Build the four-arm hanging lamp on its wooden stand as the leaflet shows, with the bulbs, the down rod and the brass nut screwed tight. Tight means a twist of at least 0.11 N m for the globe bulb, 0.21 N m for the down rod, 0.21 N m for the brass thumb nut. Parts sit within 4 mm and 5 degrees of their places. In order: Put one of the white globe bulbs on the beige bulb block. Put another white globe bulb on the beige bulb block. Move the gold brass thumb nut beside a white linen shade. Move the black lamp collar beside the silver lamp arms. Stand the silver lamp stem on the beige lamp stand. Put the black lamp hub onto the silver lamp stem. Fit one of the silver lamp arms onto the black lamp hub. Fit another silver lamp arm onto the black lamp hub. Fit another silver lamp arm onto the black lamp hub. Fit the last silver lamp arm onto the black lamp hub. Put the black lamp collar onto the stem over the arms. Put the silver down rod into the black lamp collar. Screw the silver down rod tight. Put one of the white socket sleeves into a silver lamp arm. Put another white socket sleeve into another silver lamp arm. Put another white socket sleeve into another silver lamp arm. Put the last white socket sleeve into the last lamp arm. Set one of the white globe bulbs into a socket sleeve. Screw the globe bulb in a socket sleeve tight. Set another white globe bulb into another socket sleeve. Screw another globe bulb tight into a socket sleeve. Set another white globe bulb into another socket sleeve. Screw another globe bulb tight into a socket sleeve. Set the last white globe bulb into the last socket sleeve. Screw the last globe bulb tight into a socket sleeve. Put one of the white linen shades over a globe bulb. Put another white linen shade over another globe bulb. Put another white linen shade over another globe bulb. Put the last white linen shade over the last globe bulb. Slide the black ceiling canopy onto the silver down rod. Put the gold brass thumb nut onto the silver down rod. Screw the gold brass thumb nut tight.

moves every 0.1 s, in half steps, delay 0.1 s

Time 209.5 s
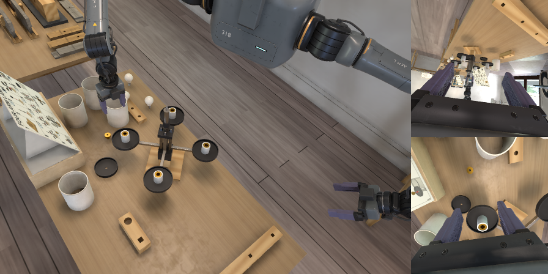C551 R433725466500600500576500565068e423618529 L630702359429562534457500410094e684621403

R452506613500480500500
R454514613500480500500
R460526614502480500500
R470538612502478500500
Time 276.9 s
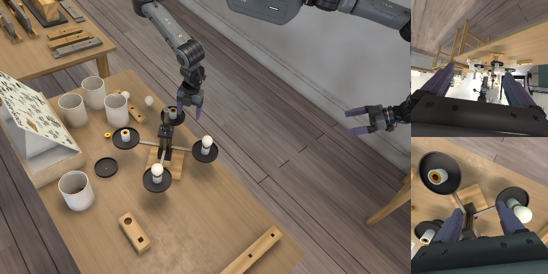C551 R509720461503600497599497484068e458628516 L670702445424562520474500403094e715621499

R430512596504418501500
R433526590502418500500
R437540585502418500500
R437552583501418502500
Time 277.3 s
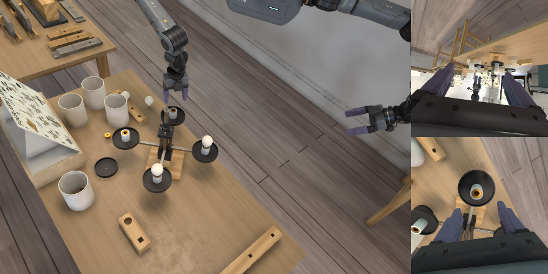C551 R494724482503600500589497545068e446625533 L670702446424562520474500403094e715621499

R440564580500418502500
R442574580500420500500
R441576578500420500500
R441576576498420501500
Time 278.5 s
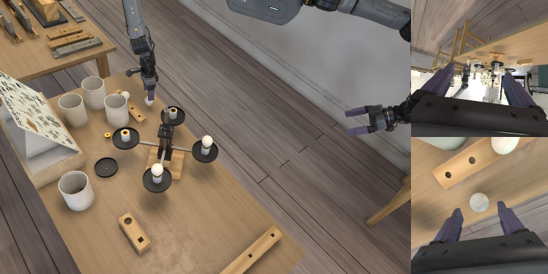C551 R462764525500600500458500591068e438636566 L670702446424562520474500403094e715621499

hold
R500500500
R502512500
R505538497
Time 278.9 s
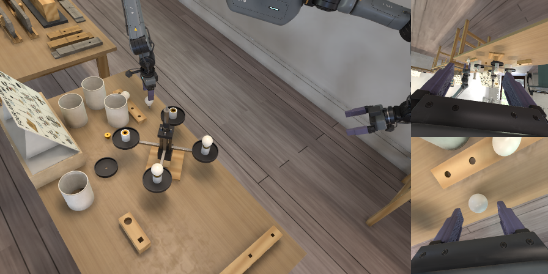C551 R462764525500600500458500591068e438636565 L670702446424562520474500403094e715621499

R505556495
R503558497
R500544498498500501500
R500520500
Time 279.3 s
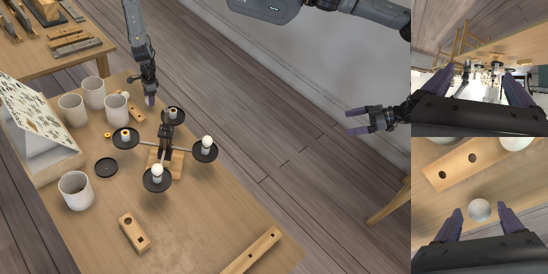C551 R463775524500600500458500591068e441643559 L670702446424562520474500403094e715621499

hold
hold
R498500500500500500460
R500500500500500500460
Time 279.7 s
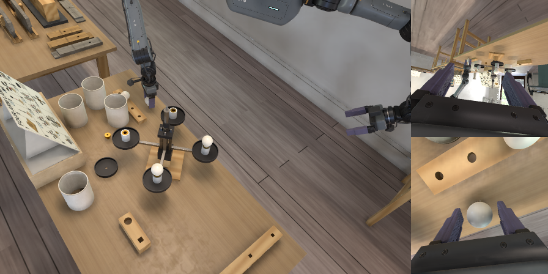C551 R463777524500600499458500591068e441644559 L670702446424562520474500403094e715621499

R500500500500500500460
R500500500500500500460
R500500500500500500460
R500500500500500500490
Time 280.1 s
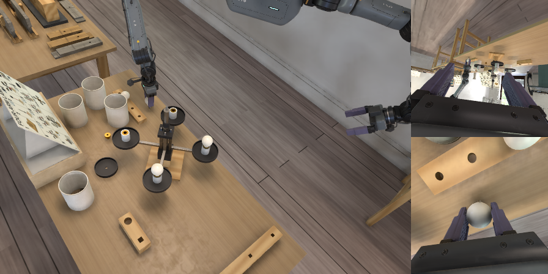C551 R463777524500600499458500591043e441644559 L670702446424562520474500403094e715621499

R500500500500500500490
R500500500500500500490
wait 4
R500472498500496500500
R503446495500488500500
R511438480502462500500
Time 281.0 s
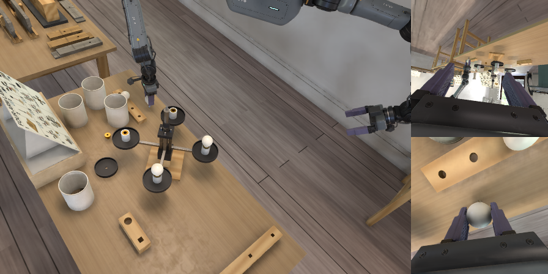C551 R463771524500600499454501589043e439640562 L670702446424562520474500403094e715621499

R524442469502434500500
R531446460500420500500
R531450460500416498500
R529450458502414499500
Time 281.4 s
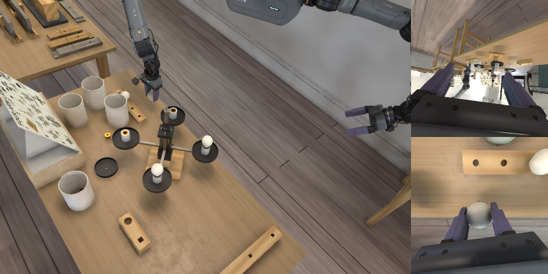C551 R469759516500600500413500550043e439634558 L670702446424562520474500403094e715621499

R529448458500414500500
R529448458500416500500
R529450460500416500500
R529450460500414500500
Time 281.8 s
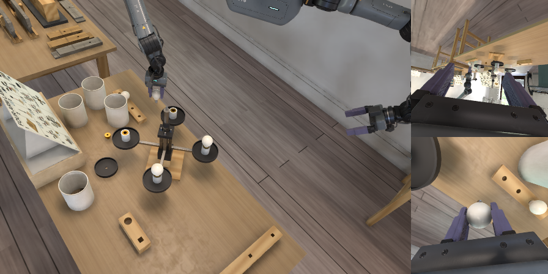C551 R475747507500600500401500487043e439629551 L670702446424562520474500403094e715621499

R531450460502414500500
R529448458502416500500
R529448458500416500500e513464456
R529450460500414500500e516460455
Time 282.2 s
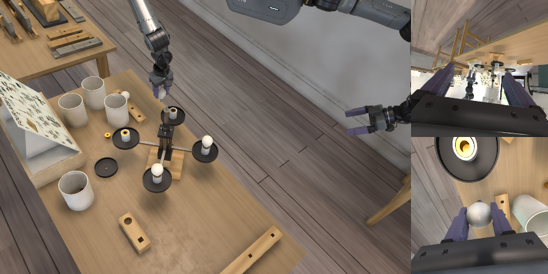C551 R482736498500600500429500429043e441623542 L670702446424562520474500403094e715621499

R529450460500414500500
R531448460500416498500
R531450459500416500500
R532462455500416500500
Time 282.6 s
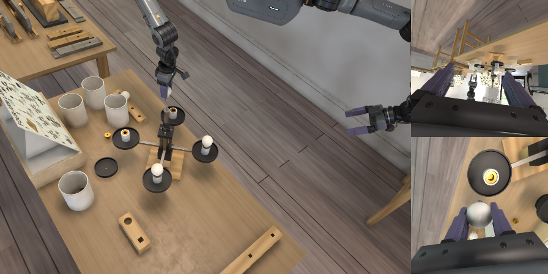C551 R488724489500600499487499401043e445615533 L670702446424562520474500403094e715621499

R535476453502418500500
R531498460500434500500
R523518469500452500500e524498463
R512524485500474500500e517502475
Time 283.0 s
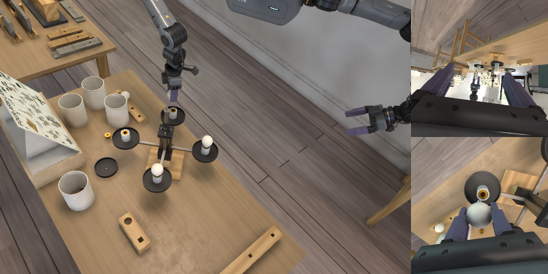C551 R494723480500600500537500407043e452612523 L670702446424562520474500403094e715621498

R503518495
R500510502
hold
hold
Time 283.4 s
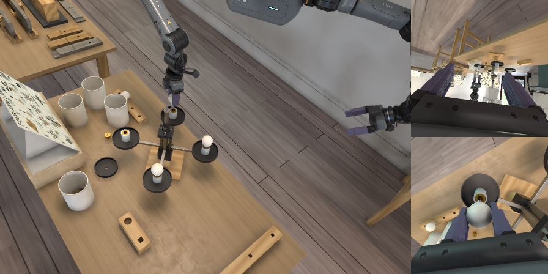C551 R495726479500600500540500409043e452613522 L670702446424562520474500403094e715621499

hold
R502514499
R503528497502500499500
R505528497
R500522498
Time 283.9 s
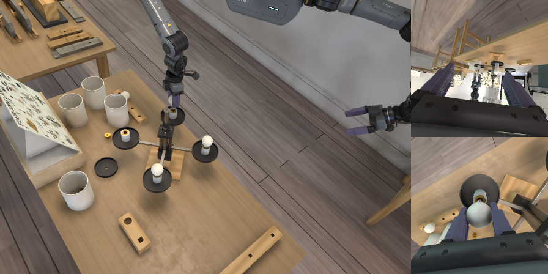C551 R496730479500600501540501408043e454616520 L670702446424562520474500403094e715621499

R500520500
R500520502
hold
hold
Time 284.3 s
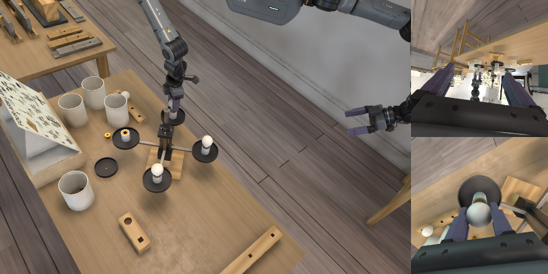C551 R496734479500600500540500409043e454618520 L670702446424562520474500403094e715621499

R500502498
hold
R500502498500508502500
R500502498500548502500
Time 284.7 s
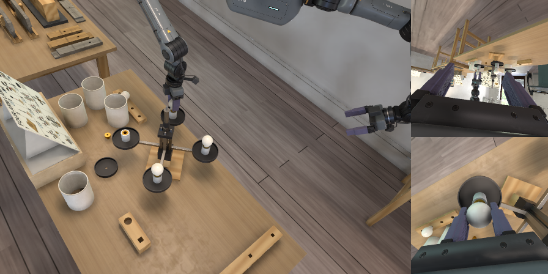C551 R496734479500600501538500408043e454618520 L670702446424562520474500403094e715621499

R500502498500592500500
R500504498500612500500
R500504498500616502500
R499502498500616502500e496524509
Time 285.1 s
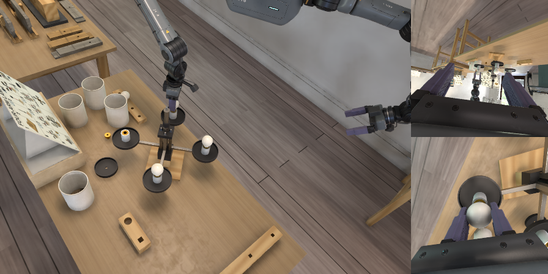C551 R496734479500600500463500407043e452624522 L670702446424562520474500403094e715621499

R499502498500616502500
R499504498500618502500
R499504498500616502500e498522508
R499504498500616502500
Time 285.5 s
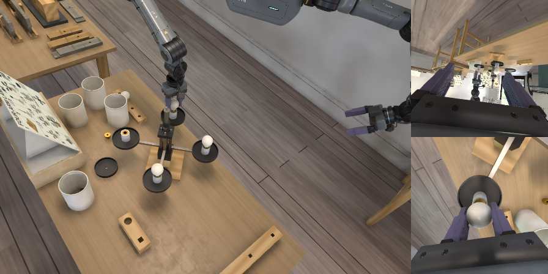C551 R496734479500600501405500469043e451628525 L670702446424562520474500403094e715621499

R499504496500616502500
R499504496500618502500
R499504498500618502500e500520506
R499504498499616504500
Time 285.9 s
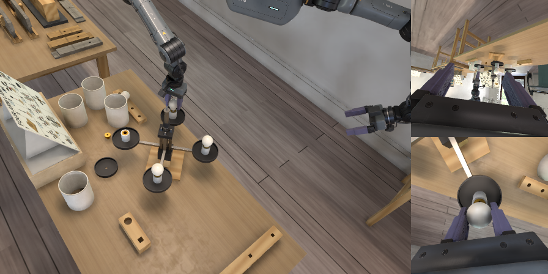C551 R496734479501600501415501553043e450633527 L670702446424562520474500403094e715621499

R499504498501616504500
R499504498501616502500
R499504498501616502500e504516501
R498504500503618503500
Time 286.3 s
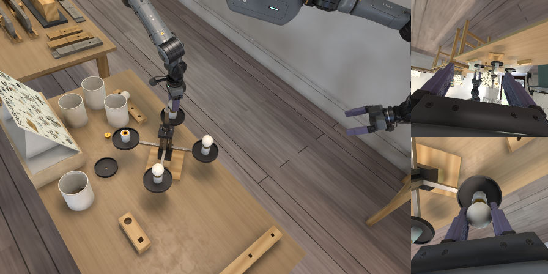C551 R496734479501600499486501599043e450637529 L670702446424562520474500403094e715621499

R500504500504616501500e503502495
R500504500502616500500e504498493
R500504500502616500500
R500504500502618500500e503502497
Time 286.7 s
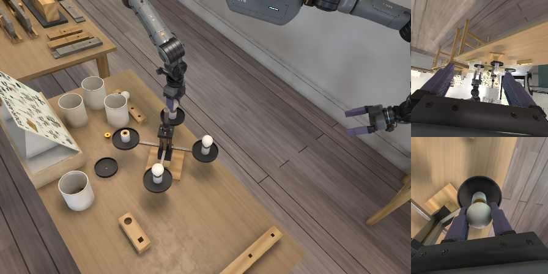C551 R496734479500600500567500574043e450638530 L670702446424562520474500403094e715621499

R500504500502618500500e504498493
R500504500502616499500
R500504500500616500500e500498498
R500504500500616500500
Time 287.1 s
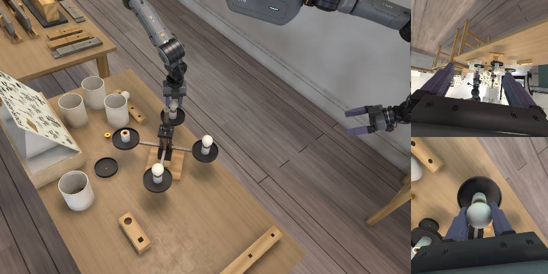C551 R496734479500600500600500495043e451638529 L670702446424562520474500403094e715621499

R500502498500608500512e501508502
R500502498500568500500
R500502498500526500500
hold
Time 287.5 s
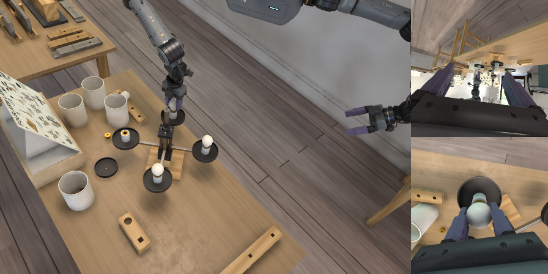C551 R496734479501600501584500446044e451639530 L670702446424562520474500403094e715621499

hold
hold
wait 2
R500500500500450500500
R500500500500402500500
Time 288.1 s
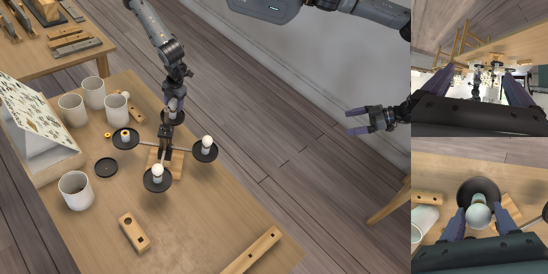C551 R496735479500600501587500450055e451639529 L670702446424562520474500403094e715621499

R500500500500388500500e501480490
R500500500500386500500
R500500500500386498500
R500500500500386498500e500480492
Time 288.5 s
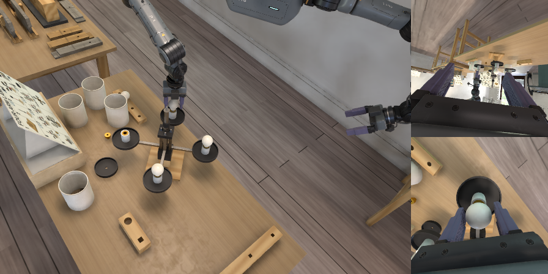C551 R496735479500600501594500533055e451635527 L670702446424562520474500403094e715621499

R500500500500386500500
R498498500500386500500
R500500500500386498500e502478490
R500500500500384498500
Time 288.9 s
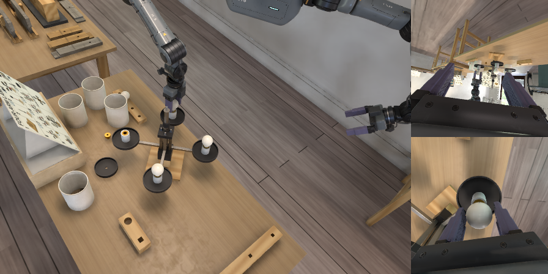C551 R496735479500600501536499593055e451630525 L670702446424562520474500403094e715621499

R500500500500384500500
R500500500500386500500e505476487
R500500500500386498500
R500500500500386498500
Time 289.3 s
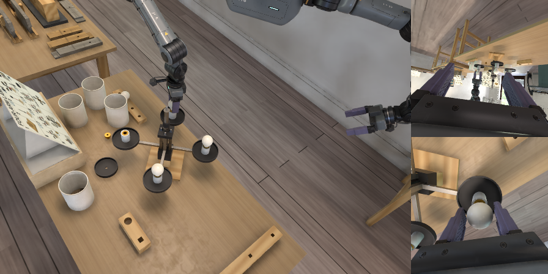C551 R496735479500600501451499587055e452626523 L670702446424562520474500403094e715621499

R500500500500386498500e507478487
R500500500500386498500
R500498500499386498500
R500500500498386500500e500496500
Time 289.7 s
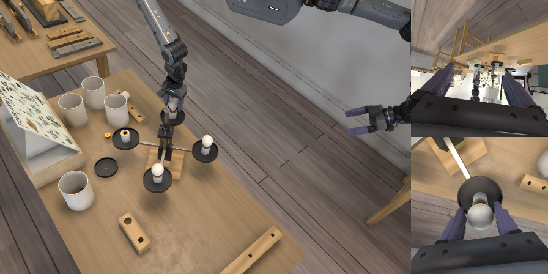C551 R496735479500600501402500518055e454621520 L670702446424562520474500403094e715621499

R500500500500386500500
R500500502500386498500e500498500
R500500498500384498500e497506505
R498500500500384500500e500508502
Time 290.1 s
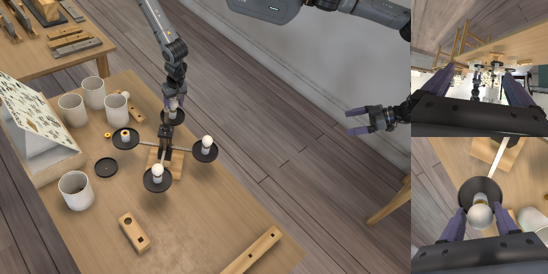C551 R496735479500600501423501436055e454621520 L670702446424562520474500403094e715621499

R500500500500386500500e500500500
R500500500500386498500e500502500
R500500500500386498500
R500500500500394498460
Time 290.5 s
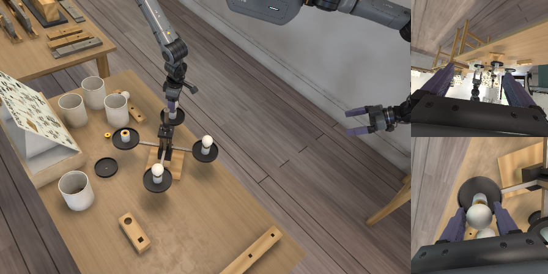C551 R496735479500600501500501400055e454621520 L670702446424562520474500403094e715621499

R500500500500434500460
R500500498500478500460
hold
R500500500500500500460
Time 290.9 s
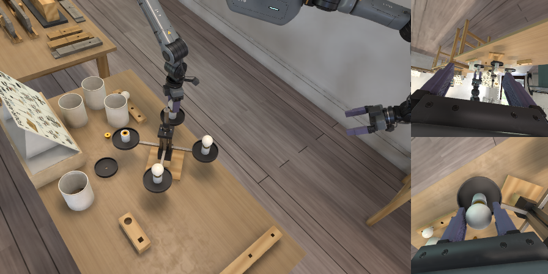C551 R496735479500600501539501408043e455619519 L670702446424562520474500403094e715621499

R500500500500500500490
R500500500500508500490
R500500500500550500490
R500500500500594502500
